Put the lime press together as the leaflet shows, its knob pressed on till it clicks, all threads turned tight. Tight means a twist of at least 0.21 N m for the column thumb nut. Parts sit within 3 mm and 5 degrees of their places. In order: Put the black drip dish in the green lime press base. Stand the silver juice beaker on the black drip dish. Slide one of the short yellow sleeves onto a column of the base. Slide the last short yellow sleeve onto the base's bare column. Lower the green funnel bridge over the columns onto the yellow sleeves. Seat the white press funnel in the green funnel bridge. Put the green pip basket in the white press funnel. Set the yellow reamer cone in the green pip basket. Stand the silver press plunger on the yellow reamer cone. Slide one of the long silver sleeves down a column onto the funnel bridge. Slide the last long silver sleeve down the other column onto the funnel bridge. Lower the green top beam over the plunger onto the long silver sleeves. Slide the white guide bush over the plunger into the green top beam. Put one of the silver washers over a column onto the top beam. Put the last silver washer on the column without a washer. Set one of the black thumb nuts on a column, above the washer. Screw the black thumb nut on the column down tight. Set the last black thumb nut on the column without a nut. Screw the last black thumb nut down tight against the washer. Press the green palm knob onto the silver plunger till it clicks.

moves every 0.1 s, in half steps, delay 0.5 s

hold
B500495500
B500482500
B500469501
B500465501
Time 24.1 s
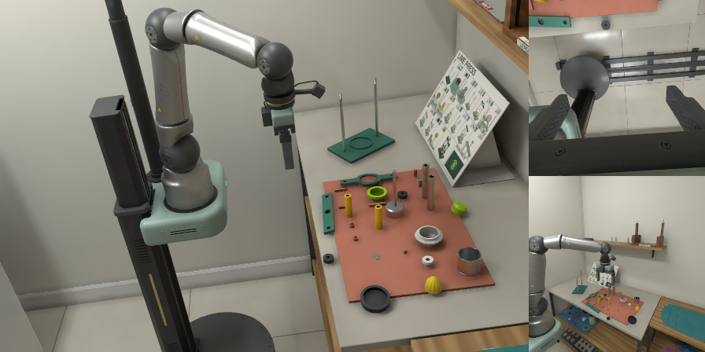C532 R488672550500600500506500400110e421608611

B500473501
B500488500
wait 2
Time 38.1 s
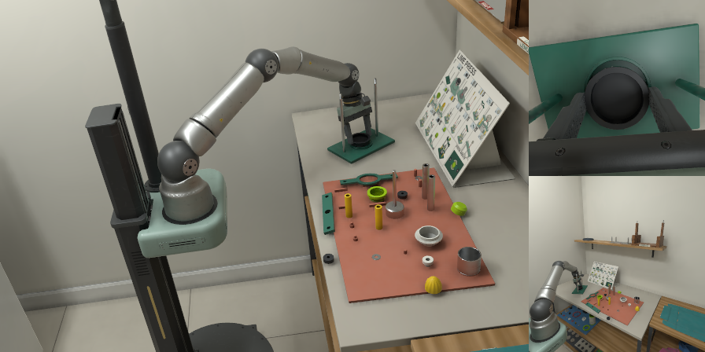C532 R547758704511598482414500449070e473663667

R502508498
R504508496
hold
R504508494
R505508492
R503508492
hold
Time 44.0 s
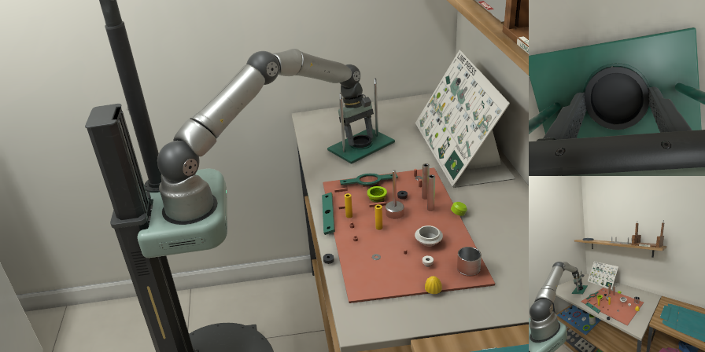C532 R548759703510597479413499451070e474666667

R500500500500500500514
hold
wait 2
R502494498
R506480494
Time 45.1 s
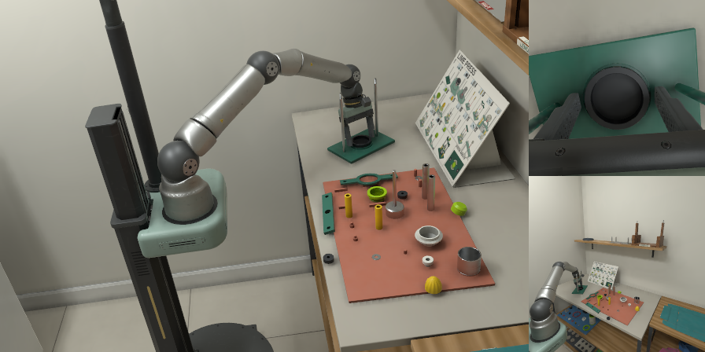C532 R548758703510597479413498451084e474665667

R552466382496494496500
R548460382496492496500
R544454383496492496500
R544454379496494496500
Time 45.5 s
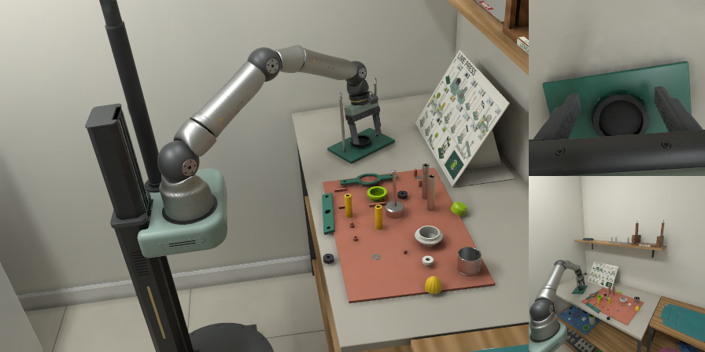C532 R554753693511597479413499450084e476661662

R540454381496494494500
R540454381496492494500
R536454377496492496500
R534460375496492496500
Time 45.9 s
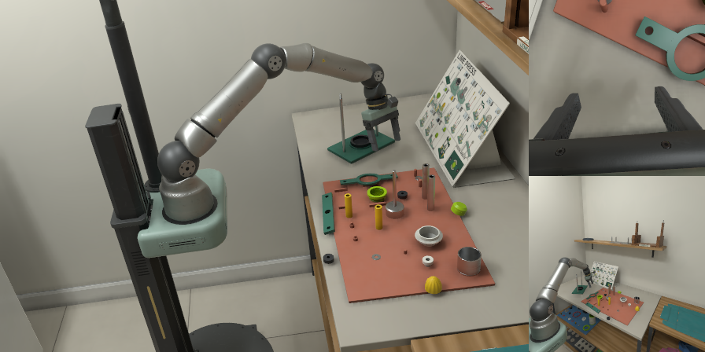C532 R566745667515596477416500446084e480654650

R531466374494492494500
R529472374494492494500
R527480372494492496500
R523486368494492496500
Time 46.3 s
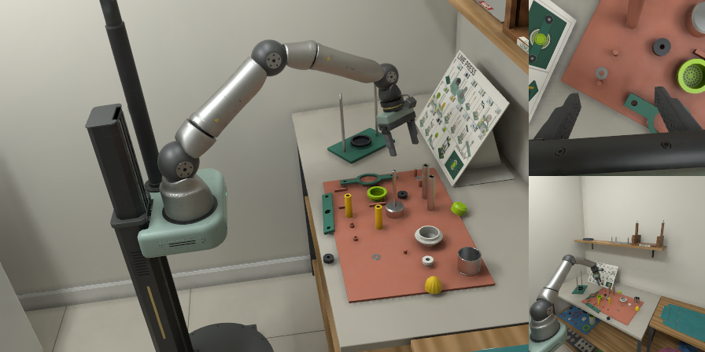C532 R575735641520595475419501441084e481647638

R519494366496492494500
R515500367496492494500
R513508367494494496500
R511516369494494496500
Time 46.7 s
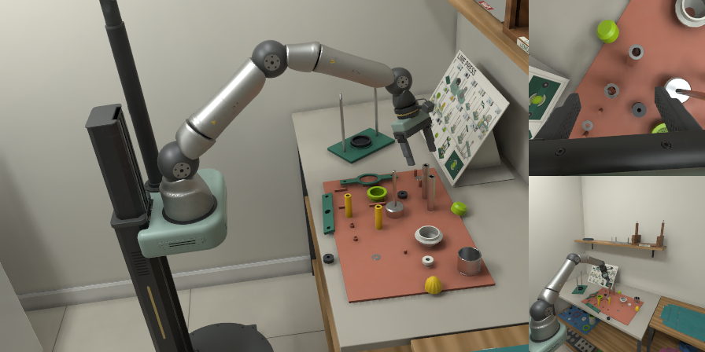C532 R582727613524593473423501436084e482643625

R509522369496494496500
R509528371496496496500
R512538379496496496500
R511544397498496498500
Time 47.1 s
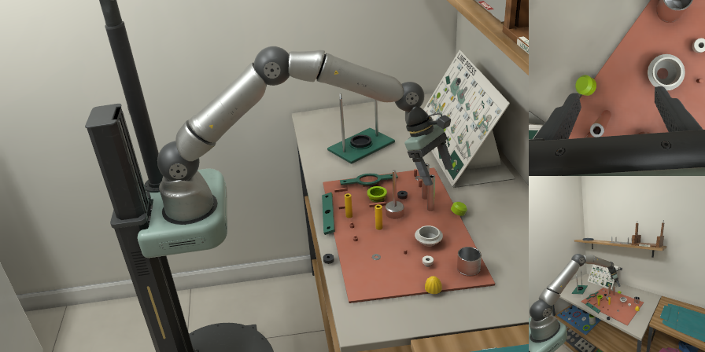C532 R586725583529591471427501431084e484643611

R509546429498496498500
R507540461
R505520486
hold
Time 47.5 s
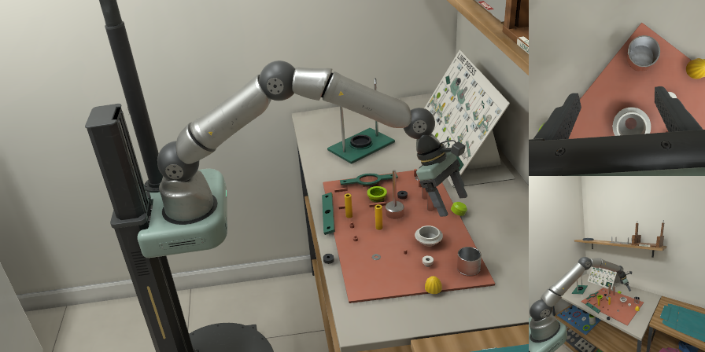C532 R589730554532589469430500429084e488648597

hold
hold
R504528498500500500494
R510552495
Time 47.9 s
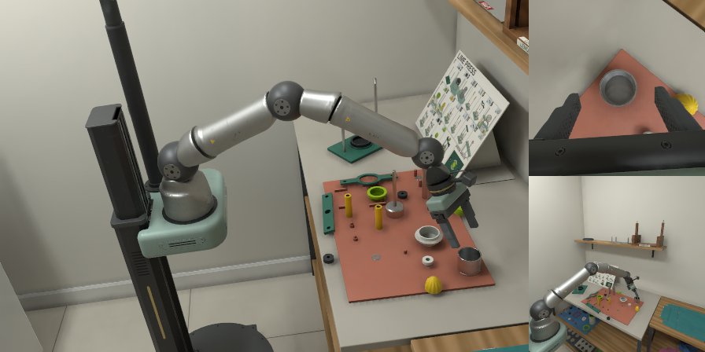C532 R591740538534589468432500427084e491657587

R512560493
R509550491
R506536494
R504524496
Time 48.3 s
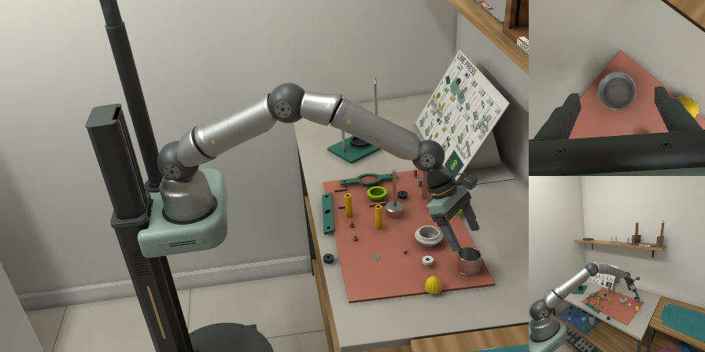C532 R591740537534588468432500427084e491657586

R502510498
hold
hold
hold
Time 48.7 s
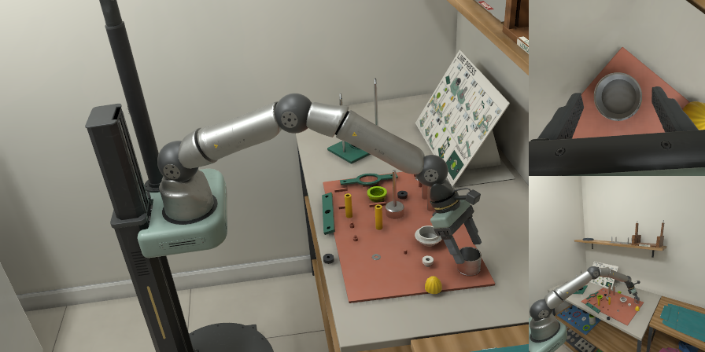C532 R593751536534588468432500427078e495665585

R500500500500500500460
R500500500500500500460
R500500500500500500460
R500500500500500500490
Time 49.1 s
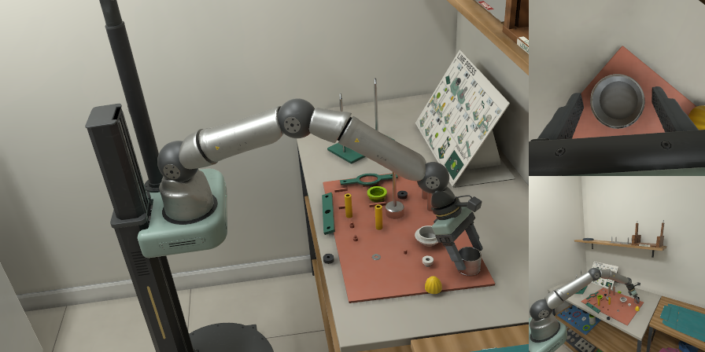C532 R593755535534588468432500427078e496668584

R500484502500500500490
R498454504500500500490
R493426520500502500500e481452509
R487414549
R481414575500502500500
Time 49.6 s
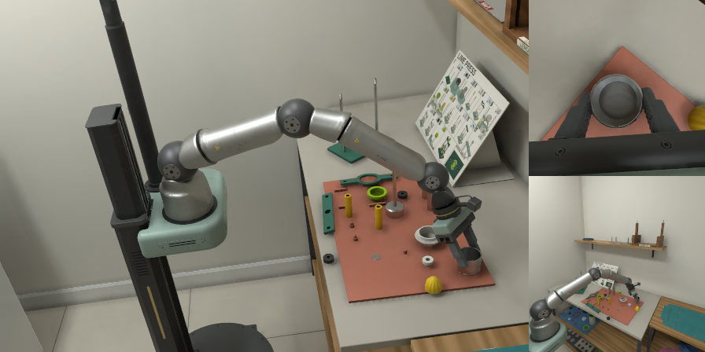C532 R593755535534588468432500427055e496668584

R475422598
R471434610500504500500
R470444616
R468452620500504502500
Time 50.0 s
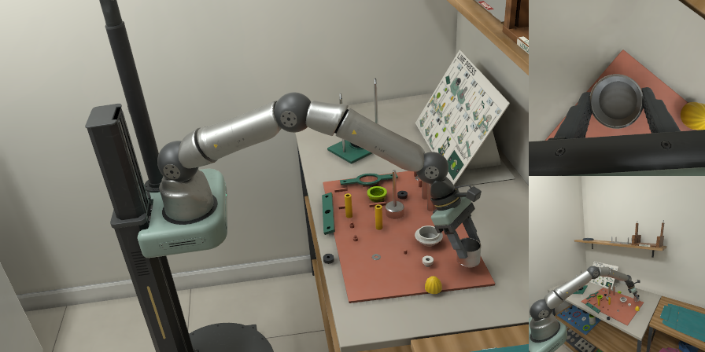C532 R593746537534588468431500427055e493662586

R468458622500504502500
R468462624500504502500
R468462624500504500500
R466464623500506500500
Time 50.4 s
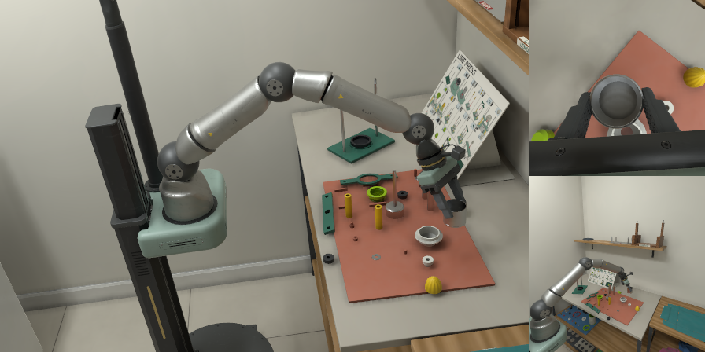C532 R588729557534588467430501428055e486645599

R466466625500506502500
R466468623500504502500
R466468625500504500500
R464468625500504500500
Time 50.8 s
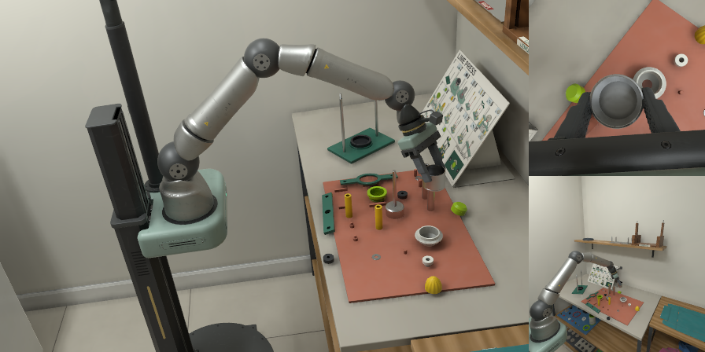C532 R581719584533588467428500430055e477635614

R464470625500504500500
R464474623500506500500
R464474623
R462474625500504502500
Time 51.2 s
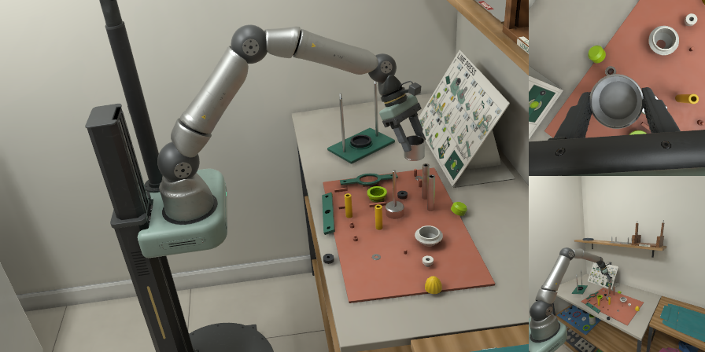C532 R573711612531588465426500433055e469630627

R462476625500506502500
R463480627500506500500
R462482625
R462486625500504500500
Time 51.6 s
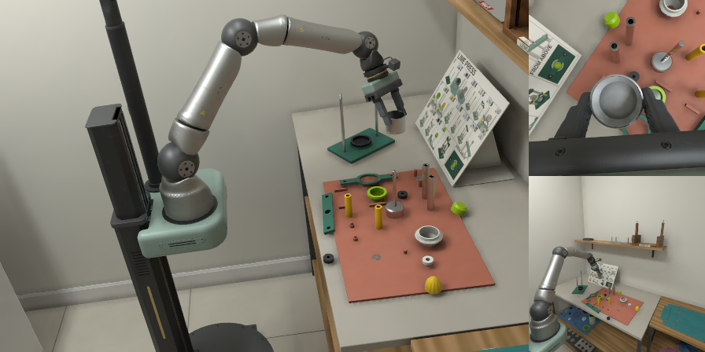C532 R565704639530588464423500436055e463629638

R462494625500504500500
R464510621500504500500
R466526613
R476548592500502500500
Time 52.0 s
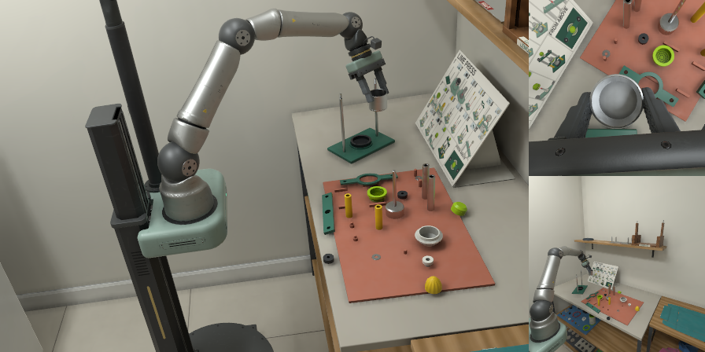C532 R557699667528588463421500439055e460633649

R486568561500504500500
R496590526
R504610500500502500500
R511622483
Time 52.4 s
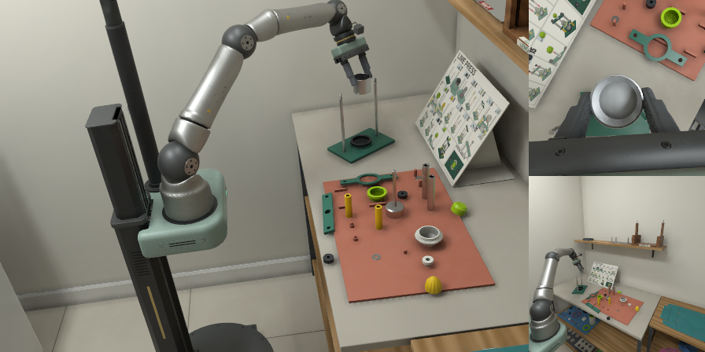C532 R549698694527588462419500441055e460643662

R514624477502502500500
R511608479
R507582485500502500500e514524501
R503548492
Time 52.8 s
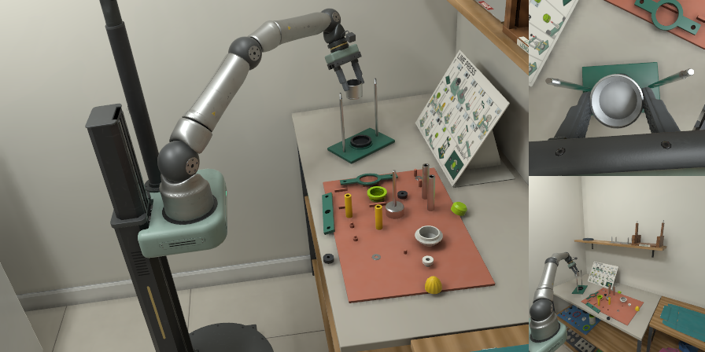C532 R545712708526588461418500443055e462655671

R502520496
hold
hold
hold
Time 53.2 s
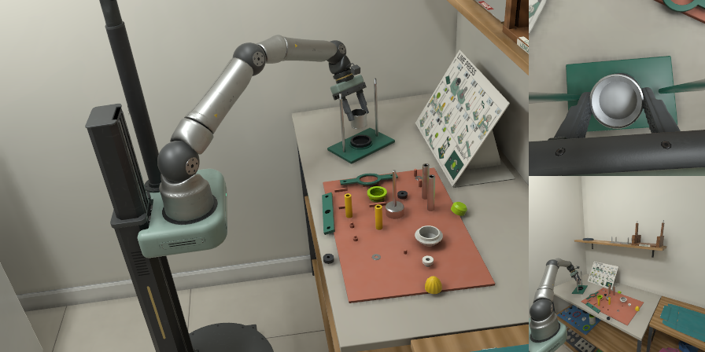C532 R548739704526588461417500444055e465660673

R500500500
R500506498
R500510498
R500510498
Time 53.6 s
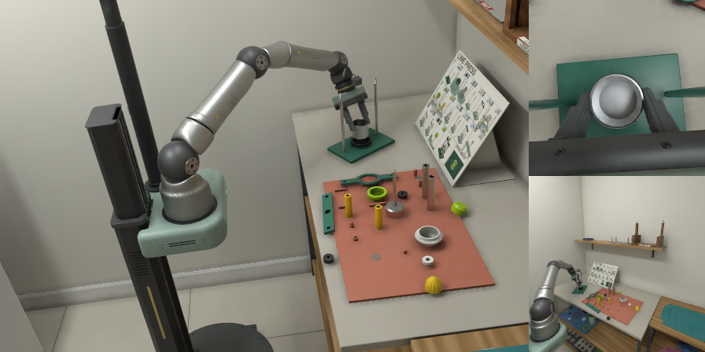C532 R548745703525588461417500445055e466663673

R500510498
R500510498
R500512498
R500510500
R500510500
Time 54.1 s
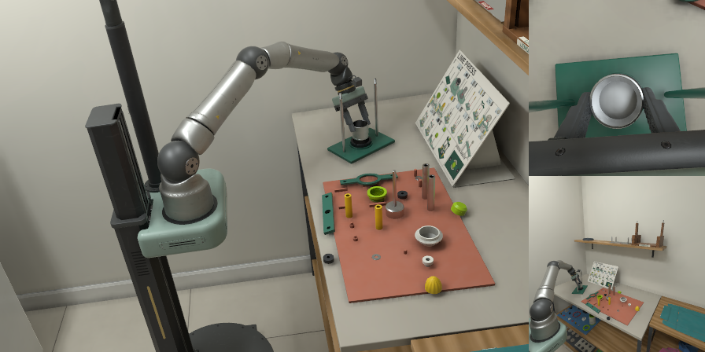C532 R548746703525588461417500445055e466663673

R500510500
R500510500
R500510500
R500508500
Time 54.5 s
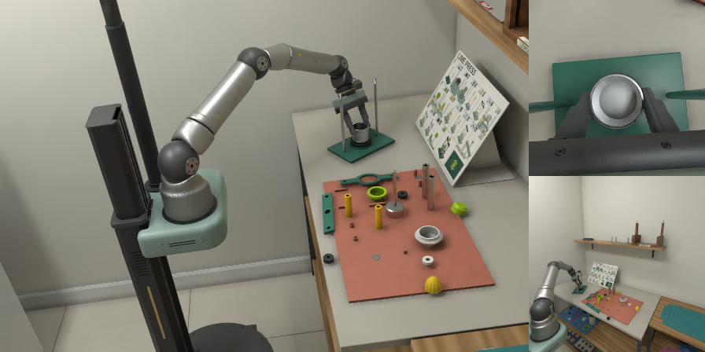C532 R548749703526588461417500445055e467664674

hold
hold
hold
R500500500500500498513
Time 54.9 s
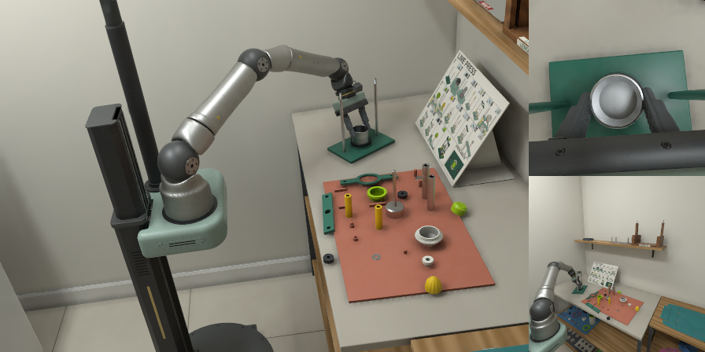C532 R548751703525588461417500445055e467665674

hold
hold
hold
R500486500
R498460500502498502500
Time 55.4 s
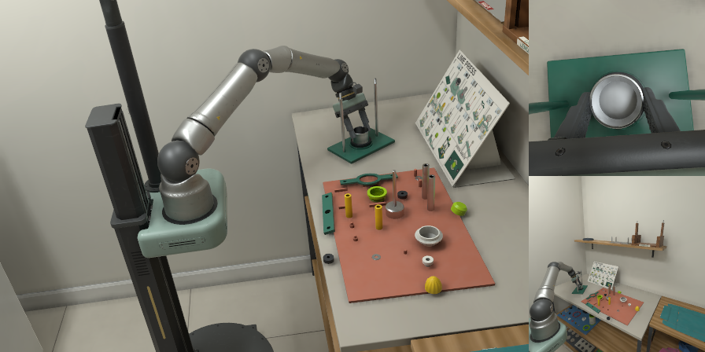C532 R548752703526588461417500445055e467666674

R486436505502494502500
R467422514504488504500
R444416526504480506500
R426414531507474508500
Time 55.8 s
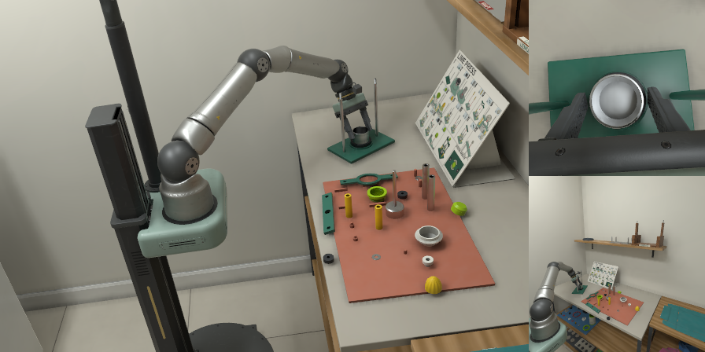C532 R548752703526588461417500445068e467665674

R418418530509472509500
R417426522509472507500
R428436499507472508500
R444448472506472506500
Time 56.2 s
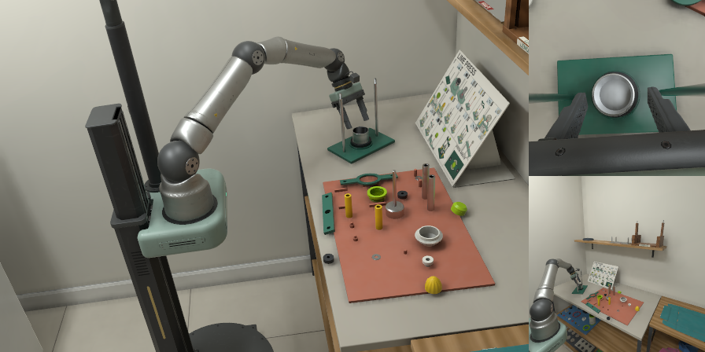C532 R545740704527589464419500441068e463656672

R464462438506468506500
R476474407508462505500
R488482389510458503500
R498492380510456501500
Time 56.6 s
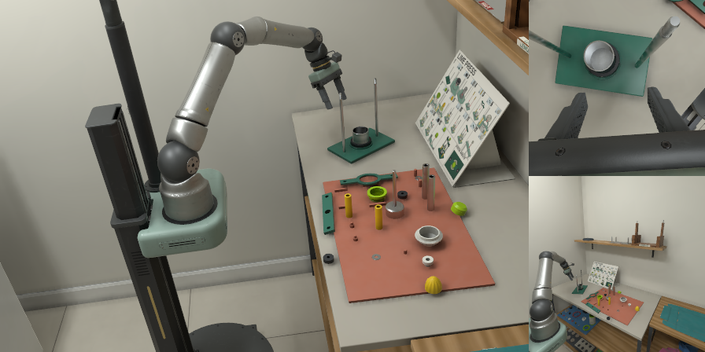C532 R528722710529593475434500425068e450637664

R508500379510452499500
R514506381512450499500
R514508385510454495500
R515508395508456493500
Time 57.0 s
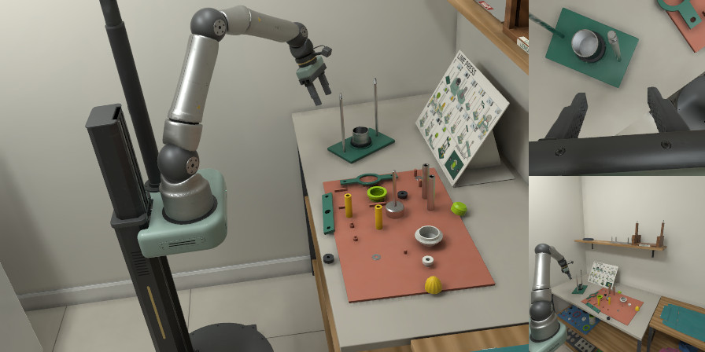C532 R518713698530595488455503411068e441621647

R514510405507458491500
R516512407507460489500
R516512409507462489500
R516516409507462487500
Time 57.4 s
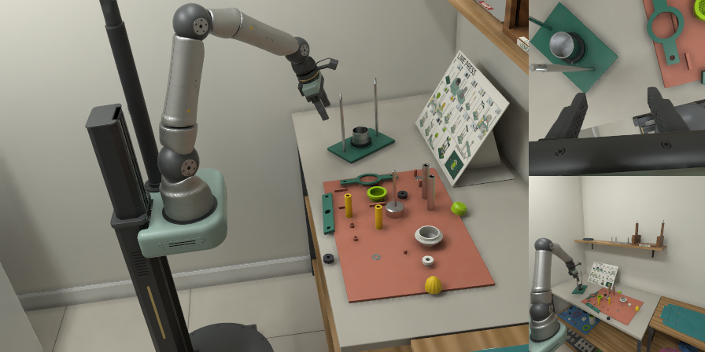C532 R519713671531595507489511401068e435612625

R518520407507462485500
R518522407507462485500
R519526398507462483500
R521534390509460479500
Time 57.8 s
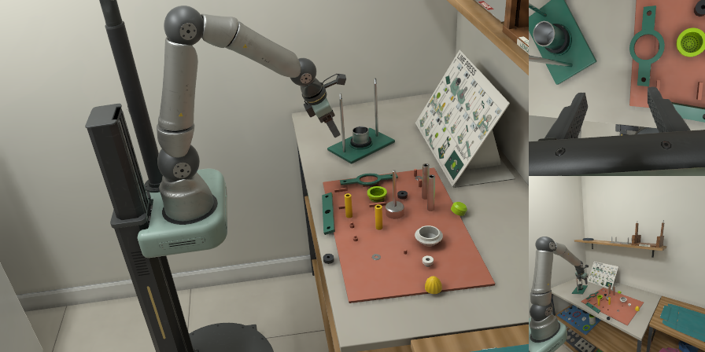C532 R522715649533592523521517404068e432610613

R522540388508460477500
R525546390506464476500
R525552392506468476500
R525556392506470478500
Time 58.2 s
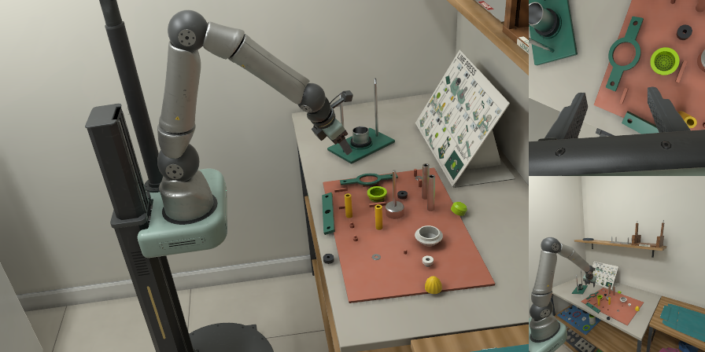C532 R526719629533586538549519415068e437611605

R525556396507474480500
R523554402505480482500
R519542421503486488500
R514532445501490492500
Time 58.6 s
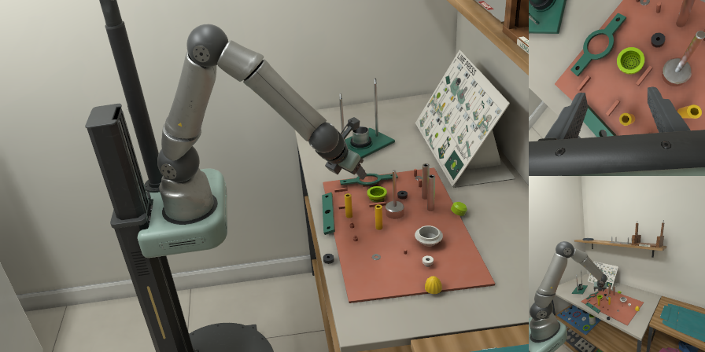C532 R531727605534578553573513433068e449617590

R508518471
R503506490500500498500
hold
hold
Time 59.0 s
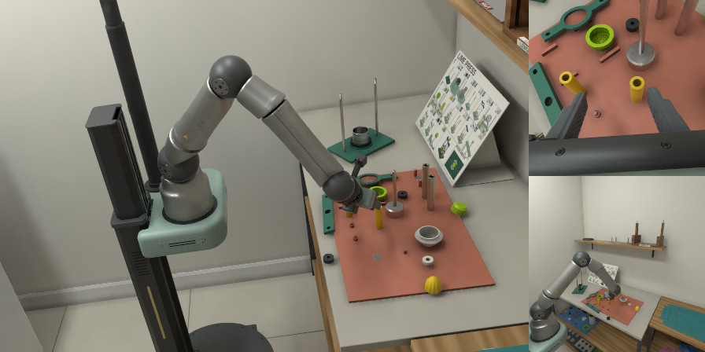C532 R536739582534570563586504450068e461631570

R512510527498502498474
R525520550
R528526556
R525524548
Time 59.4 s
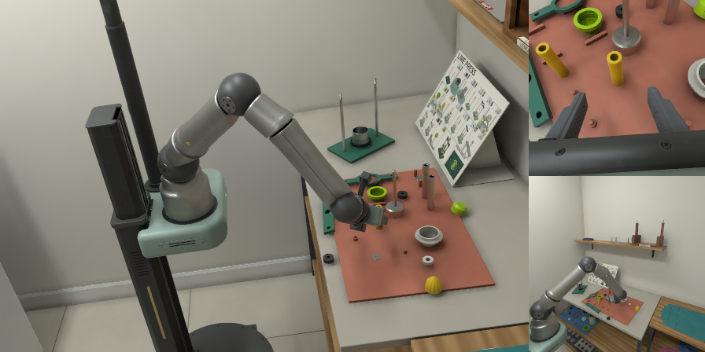C532 R538744574533568565589501454068e464637564

R519518537
R514510523
R505504510
hold
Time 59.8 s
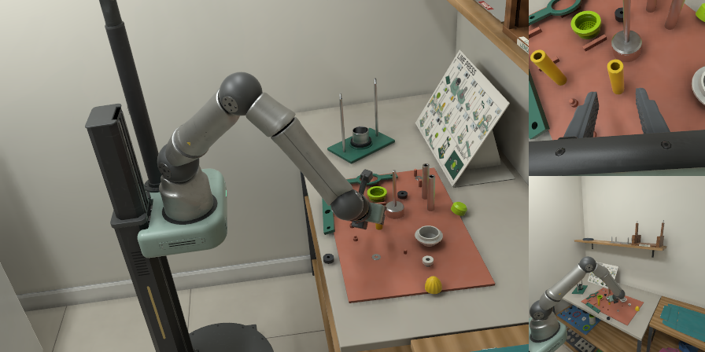C532 R541746579535568564588500453042e466638565

R500500500
hold
R500500500500500500460
R500500500500500500460
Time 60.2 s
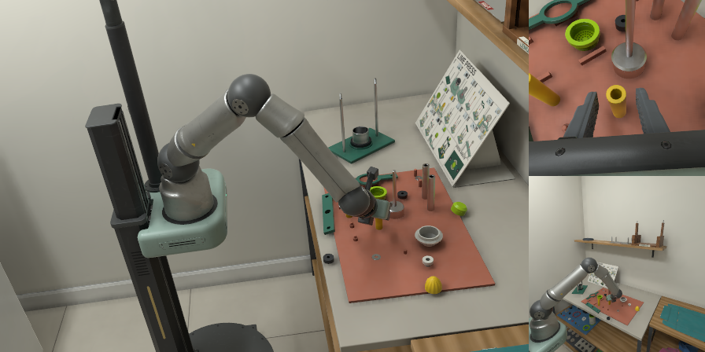C532 R545750587535568564588500453042e470640567

R500500500500500500475
hold
R500494500
R500466502
